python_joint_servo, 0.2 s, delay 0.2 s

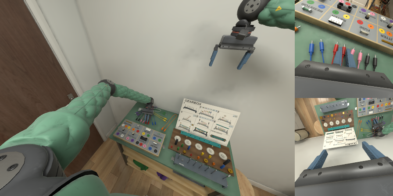R joints 114 42 -93 105 -70 98 -116, 725 -151 648, 0 0 -100, 0 100 0, 110. L joints 77 29 -124 63 130 -92 30, 725 268 18, -78 -11 -61, -13 99 -1, 12. Torso joints 896. Camera 148 31 826, 72 28 -63, 36 -93 0
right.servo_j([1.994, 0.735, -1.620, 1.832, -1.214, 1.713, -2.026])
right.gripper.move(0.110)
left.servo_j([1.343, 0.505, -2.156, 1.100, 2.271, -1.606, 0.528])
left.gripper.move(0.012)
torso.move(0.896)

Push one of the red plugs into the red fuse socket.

left.servo_j([1.360, 0.512, -2.154, 1.118, 2.259, -1.604, 0.537])
left.gripper.move(0.000)
